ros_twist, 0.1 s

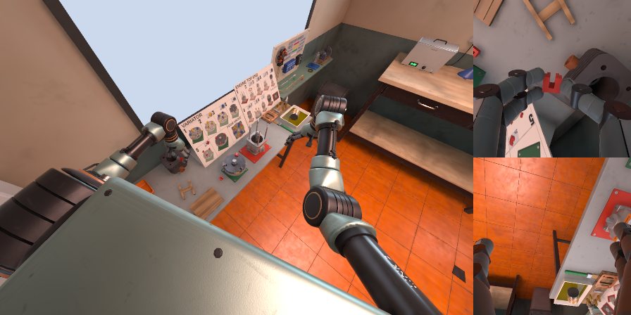R 637 -62 291, 9 2 -100, 2 100 2, 126, tips 0 -75 146, 12 74 147, -12 74 147. L 404 471 186, -4 -2 -100, -27 96 -1, 16, tips 0 17 145, 12 -16 147, -12 -17 147. Base. Camera 119 33 854, 51 23 -83, 41 -91 0

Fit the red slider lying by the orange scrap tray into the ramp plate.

right_twist: {linear: {x: 0.000, y: 0.000, z: 0.000}, angular: {x: 0.00, y: 0.00, z: 0.00}}
right_gripper: {position: 0.126}
right_thumb: {thumb_x: 0.000, thumb_y: 0.000, thumb_z: 0.000}
right_index: {index_x: 0.000, index_y: 0.000, index_z: 0.000}
right_middle: {middle_x: 0.000, middle_y: 0.000, middle_z: 0.000}
left_twist: {linear: {x: 0.108, y: -0.194, z: -0.039}, angular: {x: -0.01, y: -0.04, z: -1.33}}
left_gripper: {position: 0.002}
left_thumb: {thumb_x: 0.000, thumb_y: 0.000, thumb_z: 0.000}
left_index: {index_x: 0.000, index_y: 0.000, index_z: 0.000}
left_middle: {middle_x: 0.000, middle_y: 0.000, middle_z: 0.000}
cmd_vel: {linear: {x: 0.000, y: 0.000}, angular: {z: 0.00}}
